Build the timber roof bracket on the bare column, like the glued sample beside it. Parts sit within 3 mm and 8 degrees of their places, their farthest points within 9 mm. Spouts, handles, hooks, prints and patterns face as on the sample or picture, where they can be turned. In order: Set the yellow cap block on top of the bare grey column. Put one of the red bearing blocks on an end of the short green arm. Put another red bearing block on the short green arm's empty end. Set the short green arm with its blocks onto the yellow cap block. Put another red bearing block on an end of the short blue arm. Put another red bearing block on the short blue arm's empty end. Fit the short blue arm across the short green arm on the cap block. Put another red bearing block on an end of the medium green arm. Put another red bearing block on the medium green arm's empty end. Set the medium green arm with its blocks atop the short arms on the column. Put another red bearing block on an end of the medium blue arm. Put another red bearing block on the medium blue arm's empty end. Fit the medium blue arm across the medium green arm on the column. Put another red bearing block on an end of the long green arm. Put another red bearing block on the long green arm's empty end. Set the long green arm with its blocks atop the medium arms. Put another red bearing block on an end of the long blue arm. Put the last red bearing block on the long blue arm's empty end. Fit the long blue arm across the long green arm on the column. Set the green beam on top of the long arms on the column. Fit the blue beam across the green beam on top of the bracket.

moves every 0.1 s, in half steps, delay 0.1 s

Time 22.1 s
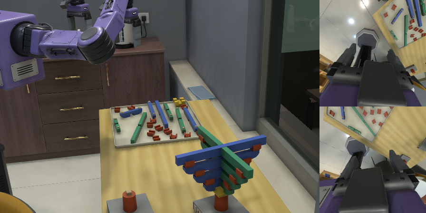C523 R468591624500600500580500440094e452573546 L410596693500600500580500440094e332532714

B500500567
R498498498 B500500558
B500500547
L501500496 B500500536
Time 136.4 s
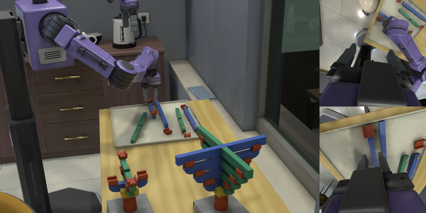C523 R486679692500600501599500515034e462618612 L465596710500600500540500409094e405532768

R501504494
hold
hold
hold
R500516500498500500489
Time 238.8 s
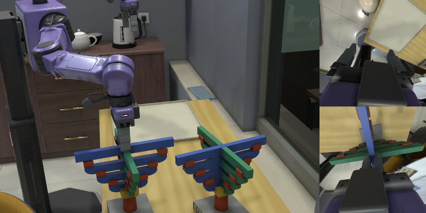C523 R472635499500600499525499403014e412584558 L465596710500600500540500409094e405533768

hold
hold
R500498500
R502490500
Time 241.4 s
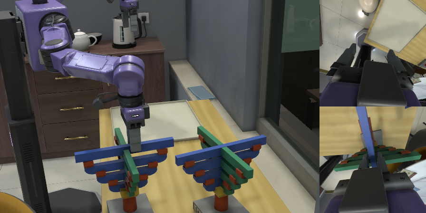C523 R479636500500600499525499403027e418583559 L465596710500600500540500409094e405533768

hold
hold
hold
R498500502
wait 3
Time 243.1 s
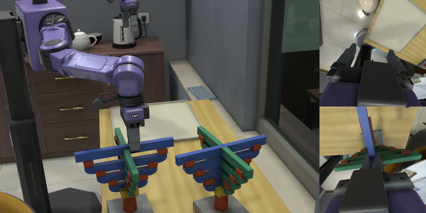C523 R478636501500600499525499403014e417583559 L465596710500600500540500409094e405533768

R500510502e502512500
R500518502e502514500
R500526500e500512502
R500520500
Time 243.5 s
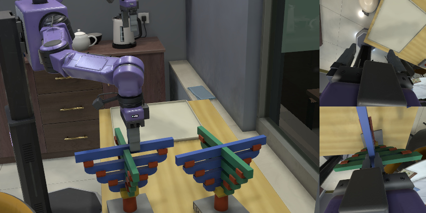C523 R478637501500600499525499403014e418584559 L465596710500600500540500409094e405533768

R500506500
R500496500
hold
hold
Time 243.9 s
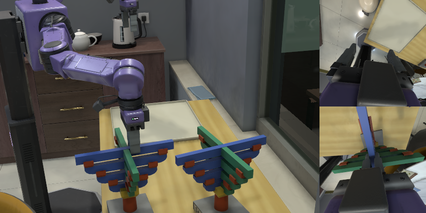C523 R478638501500600499525499403014e417585559 L465596710500600500540500409094e405533768

hold
hold
hold
hold
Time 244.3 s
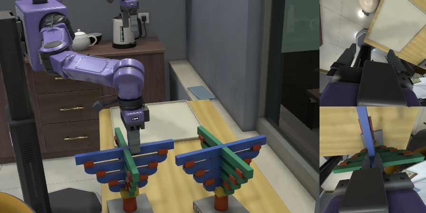C523 R478638501500600500525499403014e417585559 L465596710500600500540500409094e405533768

hold
hold
R500496502500500500510
R500496502500500500509
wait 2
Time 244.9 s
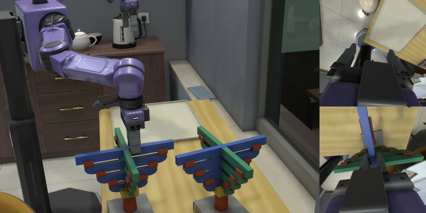C523 R478638501500600500525499403023e417585559 L465596710500600500540500409094e405533768

R500494500
R500484500
R496472499
R488466498
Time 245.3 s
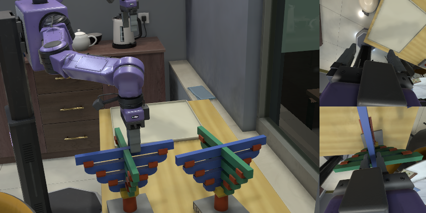C523 R478637501500600500525500403023e417584559 L465596710500600500540500409094e405533768

R476468495
R463480491
R461490490
hold
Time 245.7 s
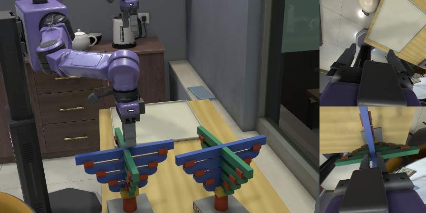C523 R475632500500600500525499403023e415584559 L465596710500600500540500409094e405533768

hold
hold
hold
hold
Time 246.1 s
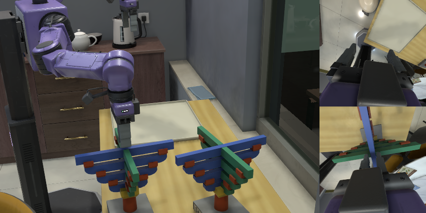C523 R472632499500600500525500403023e412584558 L465596710500600500540500409094e405533768

hold
R498500500
hold
hold
R498500500500500500477
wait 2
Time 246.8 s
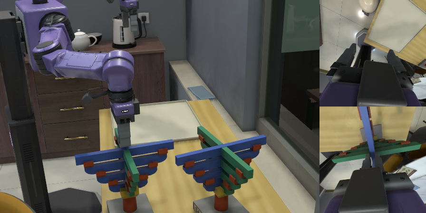C523 R472632499500600500525500403000e412584558 L465596710500600500540500409094e405533768

R500500500
R500504500
R500510500
R500516500
R500520500
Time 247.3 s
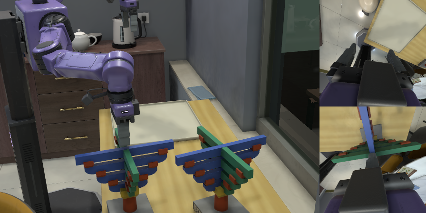C523 R472633499500600500525500403000e412584558 L465596710500600500540500409094e405533768

R500522500
R500522500
R500524498
R503530496
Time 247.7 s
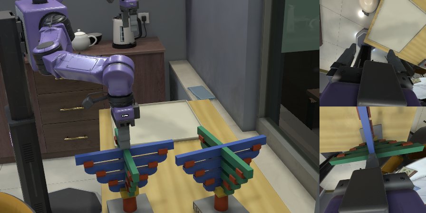C523 R472635499500600499525499403000e412585558 L465596710500600500540500409094e405533768

hold
R501520494
R501512494
R501504496
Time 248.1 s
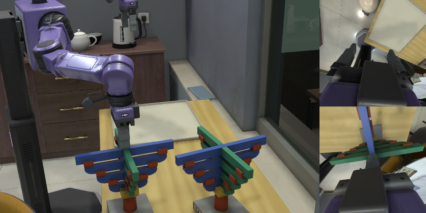C523 R472635500501600499525499403000e413585559 L464596711500600500540499409094e405533768

R501500496
hold
R500500500
hold
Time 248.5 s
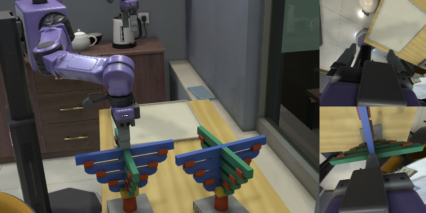C523 R472635499500600500525500403000e413585558 L465596710500600500540500409094e405533768

hold
R500500500
R500496500500500500540
R500480500500500500540
R497458504500500500540
R493430513500500500520
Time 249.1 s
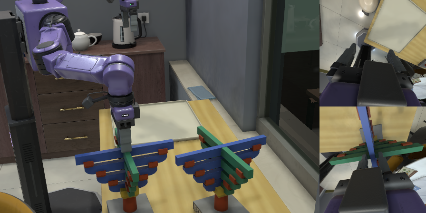C523 R472634499500600500525500403040e412584558 L465596710500600500540500409094e405533768

R486410528e476488495
R474402550
R462406570
R456422577
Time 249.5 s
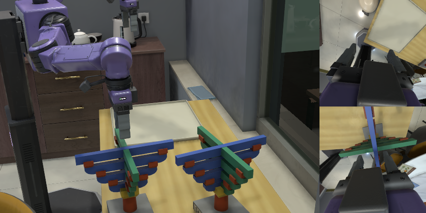C523 R471622503500600500525500403060e409582558 L465596710500600500540500409094e405533768

R459440573
R468462559
R477476542
R487490524
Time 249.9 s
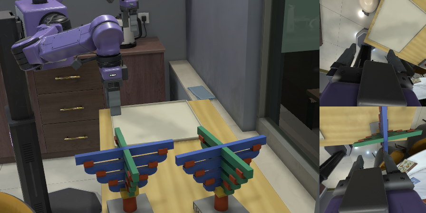C523 R464611514501600499525499403060e396580558 L465596710500600500540500409094e405533768

R493496513
hold
hold
hold
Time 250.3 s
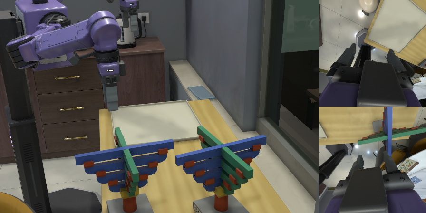C523 R463610517500600499525499403060e393579559 L465596710500600500540500409094e405533768

hold
hold
hold
hold
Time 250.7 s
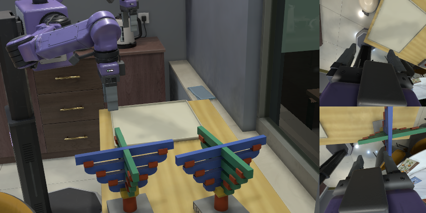C523 R463610517500600500525500403060e393579559 L465596710500600500540500409094e405533768

hold
hold
hold
hold
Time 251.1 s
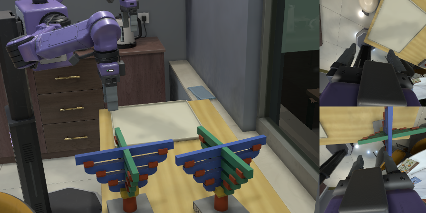C523 R463610517500600500525500403060e393579559 L465596710500600500540500409094e405533768

done
